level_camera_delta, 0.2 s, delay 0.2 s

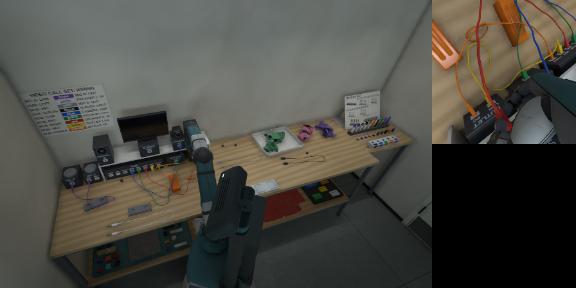R -103 1102 1228, 44 70 56, -71 65 -26, 3, tips 18 34 106, 18 57 108, 7 45 62. Base. Camera 1282, 2 66 75, 100 -3 0

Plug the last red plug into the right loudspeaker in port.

R500503500500500500497t500503498i501496498m500499501 B500500500
